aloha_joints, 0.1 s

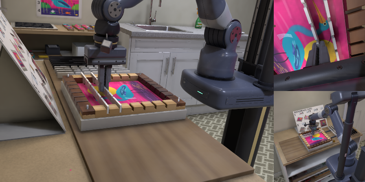R joints -16 47 75 0 58 -78, 557 140 70, 0 0 -100, 100 7 0, 4. Torso joints 534. Base. Camera 740 858 329, -35 -87 -34, -94 34 9
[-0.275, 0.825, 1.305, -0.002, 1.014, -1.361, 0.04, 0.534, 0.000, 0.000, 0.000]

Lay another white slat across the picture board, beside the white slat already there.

[-0.277, 0.826, 1.306, -0.002, 1.013, -1.359, 0.15, 0.534, 0.000, 0.000, 0.000]
